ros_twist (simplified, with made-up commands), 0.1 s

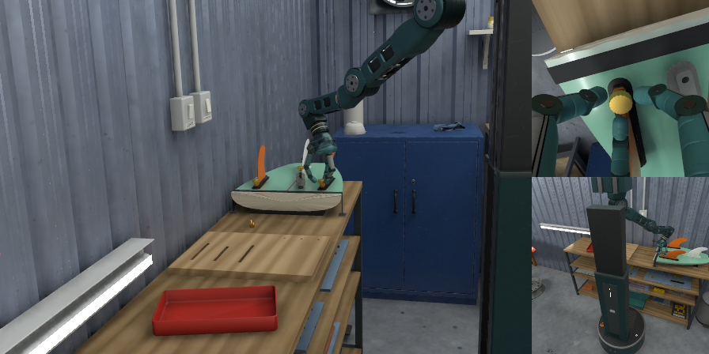R 434 -299 117, 3 -3 -100, 67 -74 4, 33, tips 0 -25 152, 21 12 153, -22 12 153. Base. Camera 202 1680 587, 21 -95 -22, -98 -20 -4

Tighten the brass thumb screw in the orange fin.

twist: {linear: {x: 0.003, y: 0.001, z: 0.000}, angular: {x: -0.09, y: 0.01, z: 2.07}}
gripper: {position: 0.033}
thumb: {thumb_x: 0.000, thumb_y: 0.000, thumb_z: 0.000}
index: {index_x: 0.000, index_y: 0.000, index_z: 0.000}
middle: {middle_x: 0.000, middle_y: 0.000, middle_z: 0.000}
cmd_vel: {linear: {x: 0.000, y: 0.000}, angular: {z: 0.00}}
